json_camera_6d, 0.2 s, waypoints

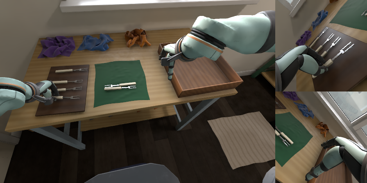R 101 -89 442, -5 54 84, -18 -83 53, 81, tips 13 -10 103, 18 89 104, 3 90 105. L -343 21 510, -5 54 84, 13 84 -53, 8, tips 12 -29 105, 18 -49 106, 3 -51 105. Base. Camera 488, 5 -54 -84
{"right": {"position": [0.101, -0.089, 0.442], "rotation": [-0.982, 0.128, -0.137, -0.182, -0.830, 0.527], "gripper": 0.081, "thumb": [0.013, -0.010, 0.103], "index": [0.018, 0.089, 0.104], "middle": [0.003, 0.090, 0.105]}, "left": {"position": [-0.343, 0.021, 0.510], "rotation": [0.990, -0.084, 0.109, 0.130, 0.836, -0.534], "gripper": 0.008, "thumb": [0.012, -0.029, 0.105], "index": [0.018, -0.049, 0.106], "middle": [0.003, -0.051, 0.105]}, "base": [0.000, 0.000, 0.000]}

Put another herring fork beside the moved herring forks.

{"right": {"position": [0.101, -0.088, 0.441], "rotation": [-0.982, 0.128, -0.138, -0.182, -0.831, 0.526], "gripper": 0.081, "thumb": [0.013, -0.010, 0.103], "index": [0.018, 0.089, 0.104], "middle": [0.003, 0.090, 0.105]}, "left": {"position": [-0.333, 0.009, 0.498], "rotation": [0.990, -0.086, 0.114, 0.133, 0.838, -0.529], "gripper": 0.000, "thumb": [0.015, -0.047, 0.098], "index": [0.017, -0.036, 0.101], "middle": [0.004, -0.045, 0.103]}, "base": [-0.001, -0.001, 0.000]}
